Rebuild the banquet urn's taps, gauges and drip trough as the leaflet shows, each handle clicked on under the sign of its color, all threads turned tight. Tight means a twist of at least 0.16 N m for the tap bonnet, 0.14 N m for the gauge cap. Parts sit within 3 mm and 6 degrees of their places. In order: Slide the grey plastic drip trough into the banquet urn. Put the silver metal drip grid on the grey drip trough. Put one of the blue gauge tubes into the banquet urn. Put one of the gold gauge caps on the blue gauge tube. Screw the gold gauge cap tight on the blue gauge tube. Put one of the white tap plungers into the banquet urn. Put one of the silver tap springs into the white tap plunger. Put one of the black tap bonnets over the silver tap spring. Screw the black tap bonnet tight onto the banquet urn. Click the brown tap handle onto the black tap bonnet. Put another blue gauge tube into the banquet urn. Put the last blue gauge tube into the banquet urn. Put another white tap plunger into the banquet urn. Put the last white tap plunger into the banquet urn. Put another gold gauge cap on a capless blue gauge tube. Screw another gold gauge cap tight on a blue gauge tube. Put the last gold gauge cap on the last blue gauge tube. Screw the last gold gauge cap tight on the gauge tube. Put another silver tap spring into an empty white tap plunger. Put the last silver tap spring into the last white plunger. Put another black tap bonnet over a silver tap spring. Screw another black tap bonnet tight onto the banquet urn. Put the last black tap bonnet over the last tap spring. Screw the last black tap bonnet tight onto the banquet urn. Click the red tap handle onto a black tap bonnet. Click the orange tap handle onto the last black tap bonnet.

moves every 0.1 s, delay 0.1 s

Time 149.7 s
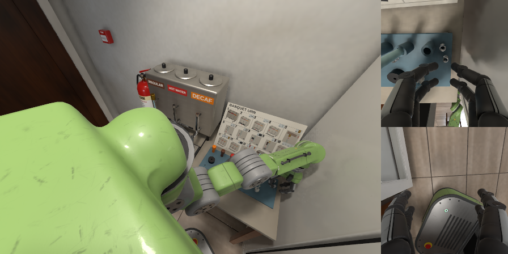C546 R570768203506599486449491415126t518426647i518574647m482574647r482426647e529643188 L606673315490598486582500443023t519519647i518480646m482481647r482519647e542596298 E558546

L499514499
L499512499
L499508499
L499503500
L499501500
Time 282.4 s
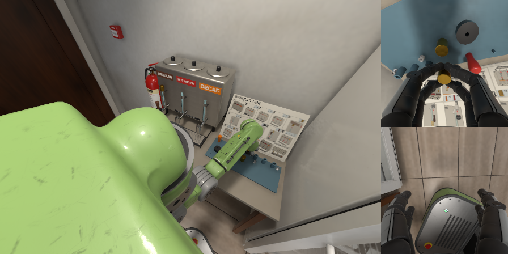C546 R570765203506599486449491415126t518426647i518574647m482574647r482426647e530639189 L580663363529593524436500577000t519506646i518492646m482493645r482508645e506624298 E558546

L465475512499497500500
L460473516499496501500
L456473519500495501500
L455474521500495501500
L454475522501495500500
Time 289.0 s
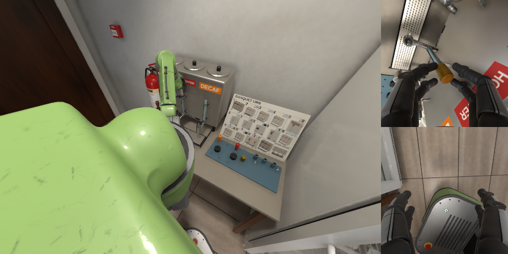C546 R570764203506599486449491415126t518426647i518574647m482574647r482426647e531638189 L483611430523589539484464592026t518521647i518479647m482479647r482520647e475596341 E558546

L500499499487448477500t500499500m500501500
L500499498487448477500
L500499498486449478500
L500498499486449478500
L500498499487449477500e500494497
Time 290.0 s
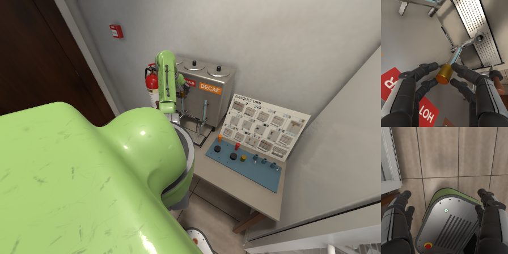C546 R570764203506599486449491415126t518426647i518574647m482574647r482426647e531638189 L483611429523589539419540457024t518520647i518480647m482480647r482520647e476589336 E558546

L500498499487449478500
L500499498487448478500
L500499498487448477500e500493497
L500499498487449477500
L499499499486449477500
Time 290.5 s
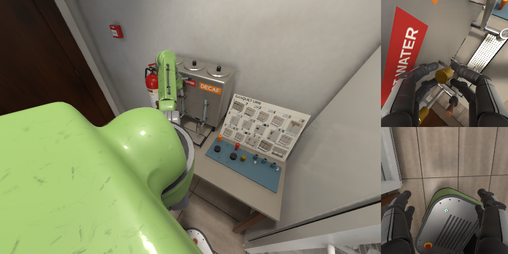C546 R570764203506599486449491415126t518426647i518574647m482574647r482426647e531638189 L483611430523589540506539408024t518520647i518480647m482480647r482520647e476584333 E558546

L499498499486449478500
L500498499486449478500t500498500i500502500m500502500r500498500
L500499498488453480500t500494500i500505500m500505500r500495500
L500499498490459482500i500505500m500505500
L500498498492469486500t500494500i500505500m500505500r500495500
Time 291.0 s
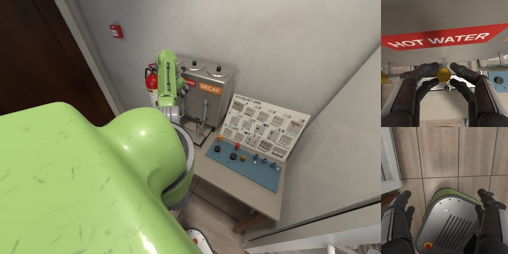C546 R570764203506599486449491415126t518426647i518574647m482574647r482426647e531638189 L483611430522589539584502447017t518516647i518483647m482482647r482518647e476578332 E558546

L499498499495480491500t500494500i500505500m500505500r500495500
L499499499502505503500t500494500i500505500m500505500r500495500
L500500498509532515500t500499500i500506500m500501500r500495500
L500499498513548521500t500500499i500501500m500499500r500495500
L500500499513552522500t500496498i500505497m500504498r500497498
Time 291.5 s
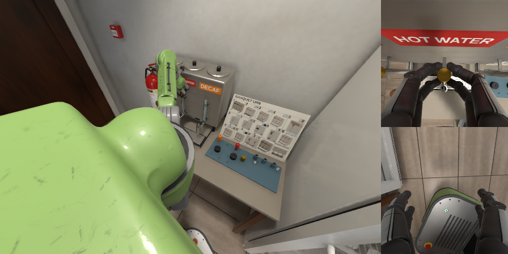C546 R570764203506599486449491415126t518426647i518574647m482574647r482426647e531638189 L483611430522589539581506441008t519511647i518487648m482487647r482512647e476578331 E558546

L500499499514552522500t500490496i500512494m500512495r500489495
L499499499514552523500t500486495i500520491m500519492r500481491
L499500499514552523500m500516493
L499499499514552522500m500515493
L500499500515552522500t499494496i500517491m500516492r500479490
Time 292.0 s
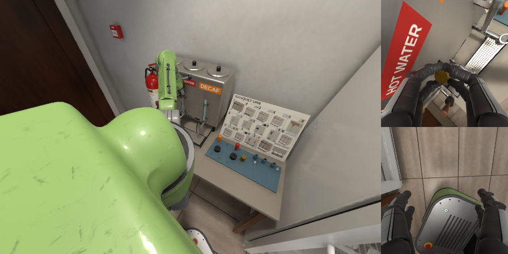C546 R570764203506599486449491415126t518426647i518574647m482574647r482426647e531638189 L483611429522590539493541409000t519502644i518491646m482490646r482514647e476583333 E558546

L500498499515551522500t499495497i500516492m500516492r500480491
L500498498515552522500t499494497
L500497497514552523500t499493497i500517492m500514493r500486494
L500497497514552523500i500519491m500515492r500485493
L500497497515552523500
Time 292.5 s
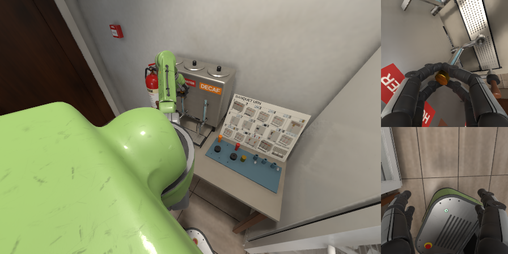C546 R570764203506599486449491415126t518426647i518574647m482574647r482426647e531638188 L483612429523589539413537467000t520500642i518490646m482494646r482506645e476588335 E558546

L500497497516552523500
L500497497516552523500r500484492
L500497496516552522500
L499498497516552522500
L498498498517552522500
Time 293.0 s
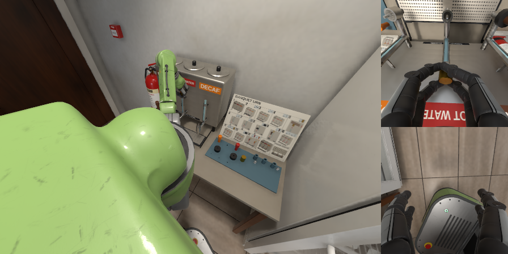C546 R570764203506599486449491415126t518426647i518574647m482574647r482426647e531638189 L483611429524590537419497559000t521498641i518490646m482496645r482510647e475591338 E558546

L498498499517552522500
L498498500517552521500
L498498500516551521500t498497498r500480489
L499498501515546519500t498501500i500517493m500505497r500485492
L499498501513540516500t498511503i500505497m500493501r500498497
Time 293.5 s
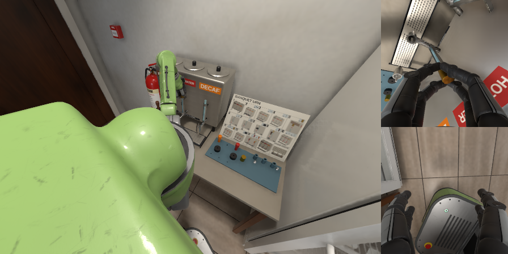C546 R570764203506599486449491415126t518426647i518574647m482574647r482426647e531638189 L483612429522590537514459590000t521498642i518488647m482499642r482508646e475596341 E558546

L500498500510531512500t499520504i500494499m500483504r500510500
L500498500506520508500t499521505i500491500m500482504r500512501
L501497500500495497500t499521505i500491501r500514502
L500498499492468486500t498513502r500512502
L500499498488452479500t499502500m500498501r500504501
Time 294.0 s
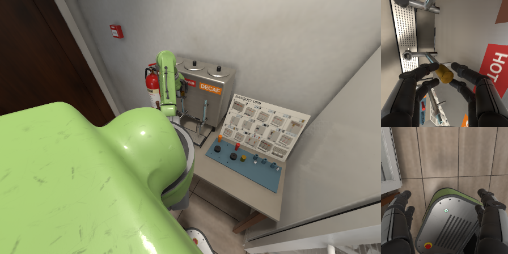C546 R570764203506599486449491415126t518426647i518574647m482574647r482426647e531638189 L483611430523589539533456583024t519522647i518481646m482481646r482519646e475597341 E558546

L500499498487448477500t499497499r500499500
L500499498487448477500t500496500
L499499499486449477500
L499499499486449477500
L499499499486448477500
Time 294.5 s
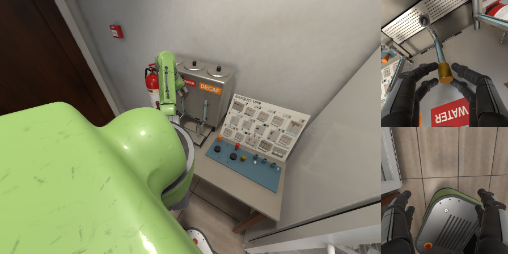C546 R570764203506599486449491415126t518426647i518574647m482574647r482426647e531638189 L483611430524589539438483577024t518521647i518480646m482480647r482520646e475594338 E558546

L500498498486448478500
L500498498486448478500
L500499498487449477500
L500499499487449477500
L500498499486448477500
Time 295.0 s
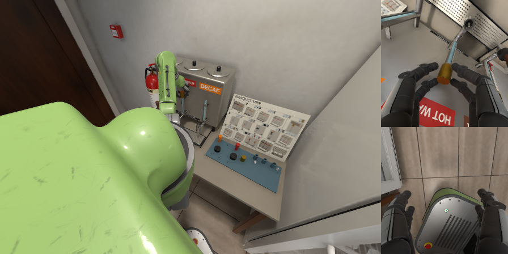C546 R570764203506599486449491415126t518426647i518574647m482574647r482426647e531638189 L483611430523589540404528494024t518520647i518480646m482480647r482520646e476589335 E558546

L500498499486449478500
L500499498487449478500
L499499498487450478500
L500499498491465484500
L499498499496485493500
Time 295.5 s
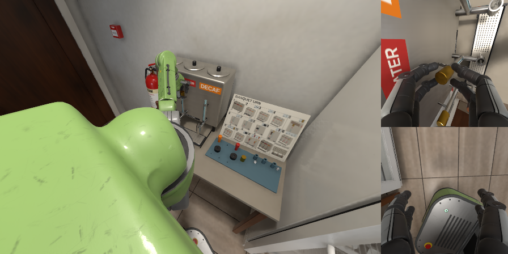C546 R570764203506599486449491415126t518426647i518574647m482574647r482426647e531638189 L483611430523589540467545417024t518520647i518480646m482480647r482520646e476583333 E558546

hold
hold
L500499498495480491500
L500499498489459482500
L500498498487449478500
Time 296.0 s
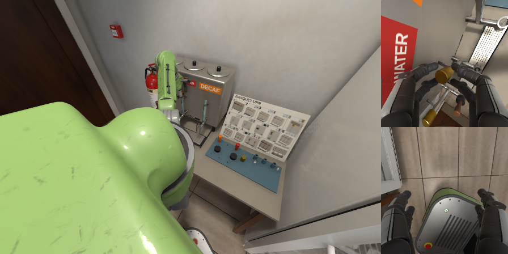C546 R570764203506599486449491415126t518426647i518574647m482574647r482426647e531638189 L483611429523589539490542410024t518520647i518480646m482480647r482520646e476582332 E558546

L500498499487448478500
L500499499486448478500
L500499499486450478500t500497500i500503500m500503500r500498500
L499499498488455480500t500494500i500505500m500505500r500495500
L499498498491462483500m500505500
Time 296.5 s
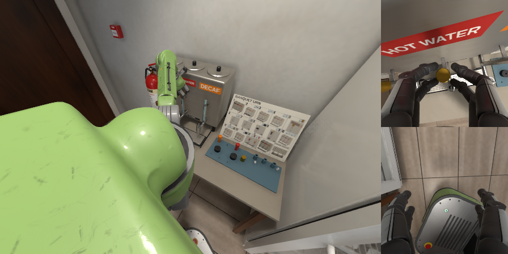C546 R570764203506599486449491415126t518426647i518574647m482574647r482426647e531638189 L483611430522590538577508437021t518519647i518481647m482481647r482519646e476576331 E558546

L500498498493471487500t500494500i500505500m500506500r500495500
L500498499496484493500t500494500i500505500m500506500r500495500
L500499499503511505500t500494500i500505500m500506500r500495500
L500499499510536516500t500500499i500499500m500501499r500495500
L500500498513549522500r500495500
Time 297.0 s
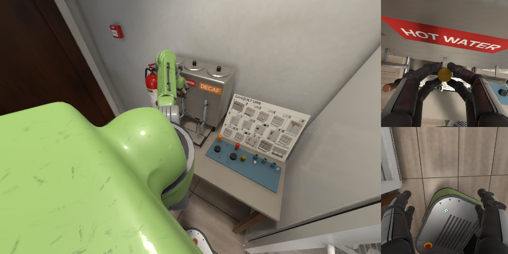C546 R570764203506599486449491415126t518426647i518574647m482574647r482426647e531638189 L483611430523589539588498453009t519512648i518487647m482487648r482512647e476577331 E558546

L500500498514552523500t500497499i500503499m500504499r500498499
L500499499514552522500t500491498i500512496m500511497r500490496
L499499500514552522500t500486495i500520492m500518493r500483492
L500499500514552522500t500487494i500523490m500521490r500478490
L500499499514551522500r500477489
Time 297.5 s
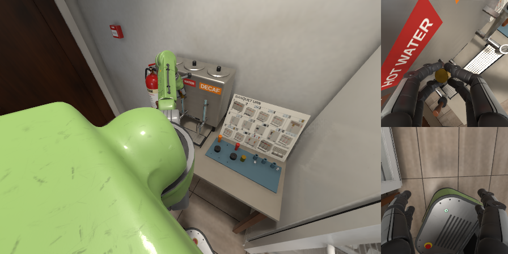C546 R570764203506599486449491415126t518426647i518574647m482574647r482426647e531638189 L483611430523589539509538408001t519505645i518488646m482492646r482514648e476582333 E558546

L500499499514551522500t500495498i500514494m500512494r500483492
L500498498515552523500t499499499i500510495m500509495r500484493
L500498497515552523500t499499500i500510496m500509496r500488495
L500497497514552523500t499499500i500511495m500509495r500490496
L500497497514552523500t499499501i500513495m500510495r500489496
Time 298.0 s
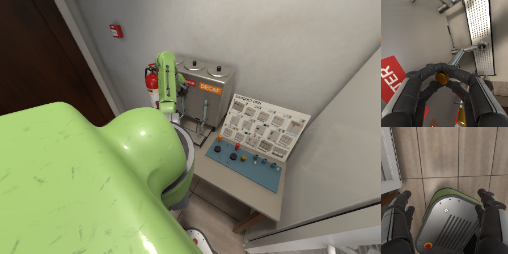C546 R571764203506599486449491415126t518426647i518574647m482574647r482426647e531638188 L483612429523589539421541454000t520498641i518492645m482496645r482505644e476588334 E558546

L501498497515552523500t498499500i500515493m500513492r500488494
L500499496515552523500t498498500i500518492m500515491r500485493
L499500496515552523500t498498500i500519491m500517490r500483491
L499500496516552523500
L498500497516552522500m500514491
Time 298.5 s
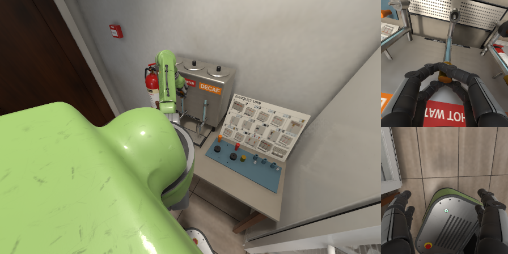C546 R570764203506599486449491415126t518426647i518574647m482574647r482426647e531638188 L483611429524590538411504546000t521496640i518490646m482498645r482507646e475591337 E558546

L497501497516552522500i500521490
L497501498516551522500
L497501499516551522500
L497501501515550521500m500510494r500482491
L498501501513545519500t498505502i500516492m500503497r500490494
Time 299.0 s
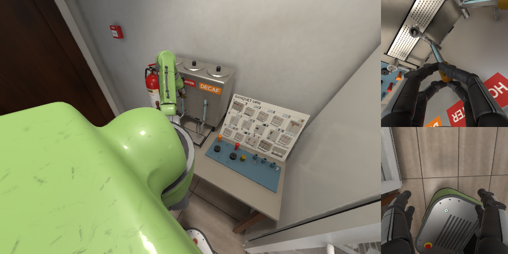C546 R570764204506599486449491415126t518426647i518574647m482574647r482426647e530638189 L483611429523590538490464593000t521495640i518487647m482500643r482507646e475595340 E558546

L498501501512539516500t499516505i500503497m500491501r500503499
L499500501509529512500t499524506i500493499m500482503r500513501
L500500500505516507500t499522506i500492500m500481504r500514503
L501499500498489496500t499520505i500492501m500485503r500516504
L500499500490463485500t498511502m500494501r500513502
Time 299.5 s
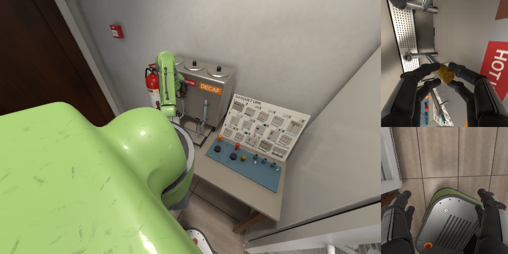C546 R570764203506599486449491415126t518426647i518574647m482574647r482426647e531638189 L483612430524589539543455578018t519517646i518483646m482483646r482515646e475598341 E558546

L500499499487451478500t499502500r500504500
L499498498487449477500t500498500r500499500
L499499498486448477500r500497500
L499498498486448478500t500498500
L500499498486448478500
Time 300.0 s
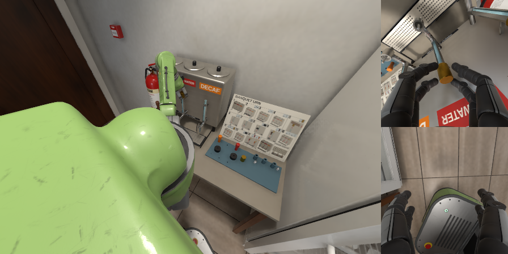C546 R570764203506599486449491415126t518426647i518574647m482574647r482426647e531638189 L483612430524589539451476584024t519521647i518480647m482480646r482521647e475594339 E558546

L500499499487449478500
L500499499487449477500
L500499498486448477500
L500499498486448477500
L500498499487449478500
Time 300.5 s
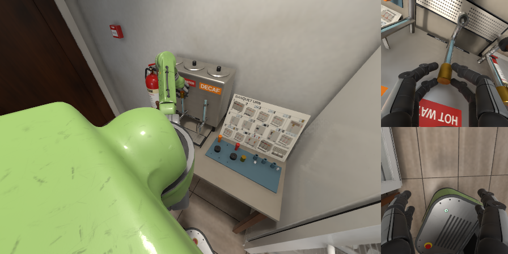C546 R570764203506599486449491415126t518426647i518574647m482574647r482426647e531638189 L483612429523589539403521509024t518520647i518480647m482480646r482520647e476590336 E558546

L500498499487449478500
L500499498486448477500
L499499498486449477500
L499499499487449477500
L500498499487448478500
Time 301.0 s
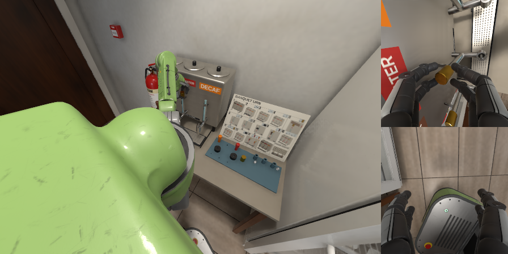C546 R570764203506599486449491415126t518426647i518574647m482574647r482426647e531638189 L483612430523589539451545425024t518520647i518480647m482480646r482520647e476584333 E558546

L500499498486448478500
L500498498487449477500
L499498499487449477500
L499498499487449477500
L500498499487449478500t500497500i500503500m500503500r500497500
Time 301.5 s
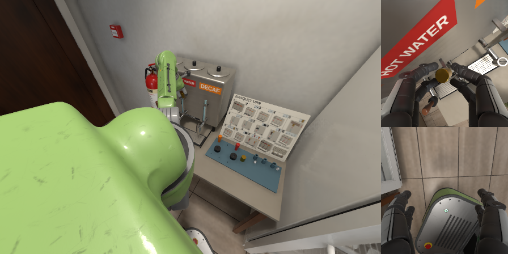C546 R570764203506599486449491415126t518426647i518574647m482574647r482426647e531638189 L483611430523589539548525416024t518520647i518480647m482480646r482520647e476578331 E558546

L500499498488454480500t500495500i500505500m500505500r500495500
L500499498490462483500t500495500i500505500r500495500
L500499498492472488500t500495500i500505500m500505500r500494500
L500499499496484493500t500495500i500505500m500505500r500494500
L500499499503511505500t500495500i500502500m500505500r500494500
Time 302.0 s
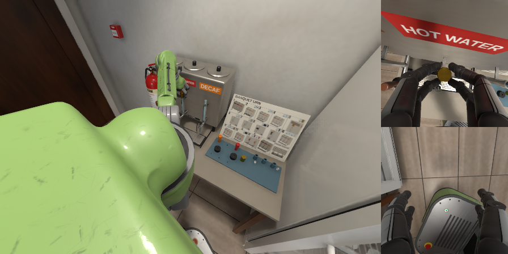C546 R570764203506599486449491415126t518426647i518574647m482574647r482426647e531638189 L483612429522590539593491466012t518514647i518485647m482485647r482514647e476577331 E558546

L500499498510536516500t500499500i500500499m500500499r500494500
L500499499513549521500m500499500r500497500
L500500499514552522500t500495498i500511496m500508497r500492496
L499499499514552523500t500489495i500518493m500515494r500484492
L499500499514552523500t500486493i500523490m500521491r500477488
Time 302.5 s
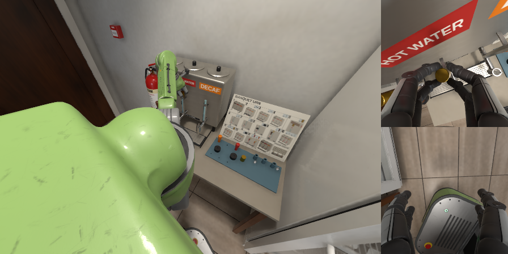C546 R570764203506599486449491415126t518426647i518574647m482574647r482426647e531638189 L483612430523589539548525416007t518509646i518486647m482488646r482513648e476580332 E558546

L499500500514552522500t500490495
L499499500514552522500m500517492
L500499500515552522500
L500499499515552522500t500499500i500511496m500510495r500483493
L501499498515551522500t499498500i500512496m500507497r500488495
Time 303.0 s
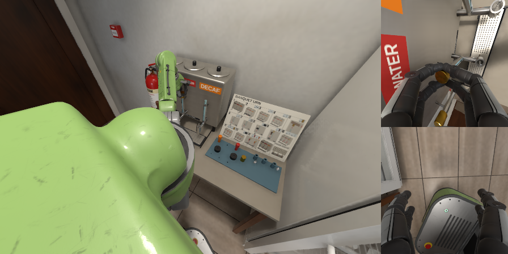C546 R570764203506599486449491415126t518426647i518574647m482574647r482426647e531638189 L483612430523589539451545426000t519502643i518492645m482496644r482505644e476585334 E558546

L501499498514551522500t499497499i500513494m500508496r500489495
L501499497514552523500t499496499i500516493m500510495r500488494
L501499497515553523500t498496499i500518492m500512493r500487494
L502500496516553523500i500520492m500514492r500486493
L501500496516552523500
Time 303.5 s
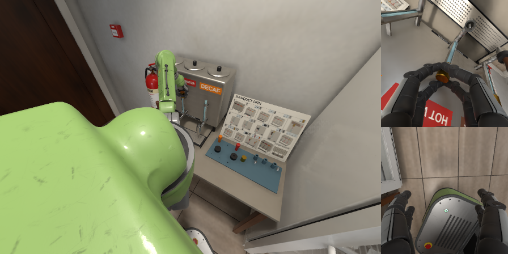C546 R571764202506599486449491415126t518426647i518574647m482574647r482426647e531638188 L483611429524590537403522509000t522499641i518488646m482496646r482504645e476589336 E558546

L501501496517552523500
L500502496516549521500
L499503497512531513500
L498503498507512505500t496496499i500521491m500511492r500480489
L498503499503502500500
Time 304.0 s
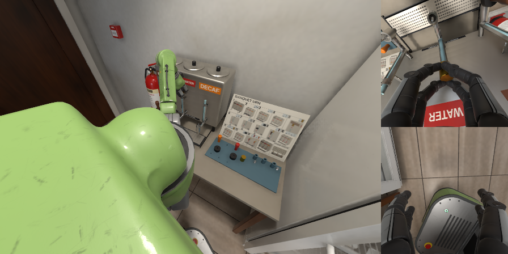C546 R570764203506599486449491415126t518426647i518574647m482574647r482426647e530638189 L483611430523590538435485575000t522501642i518489646m482498645r482509647e475592339 E558546

hold
hold
L498503499507520507500
L498503499513540516500
L497503500515550521500
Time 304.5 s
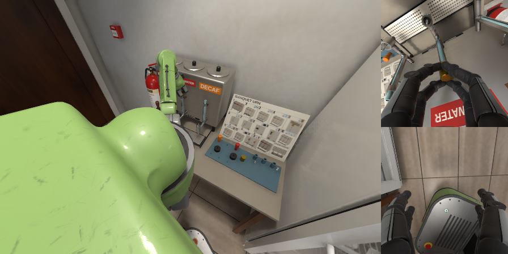C546 R570765203506599486449491415126t518426647i518574647m482574647r482426647e530638189 L483611430523590537453477585000t522501643i518489646m482498644r482509647e475593340 E558546

L498503501515550520500t498498499i500517493m500506496r500483491
L498503501513546518500t498503500i500511495m500501498r500490494
L499503501511539516500t498512502i500500498m500491502r500502498
L499502501509529512500t499518503i500492500m500484503r500511500
L500500501505516506500t499519504i500489501m500485503r500513501
